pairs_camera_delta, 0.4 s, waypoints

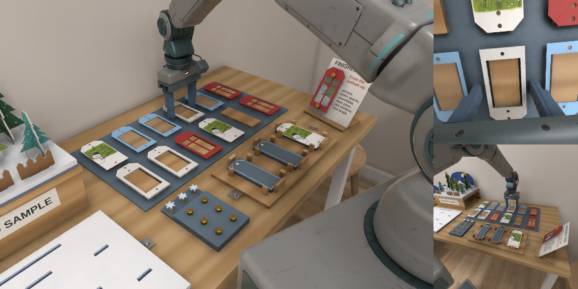R -95 -100 960, 0 81 58, -65 44 -62, 68. Base. Camera 496, 1 -82 -58

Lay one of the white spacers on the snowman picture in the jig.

position x=+0 y=+0 z=+0 rotation rx=-0.7 ry=+0.5 rz=+0.2 grip=-14 | base forward=+0 left=+0 turn_left=+0.0
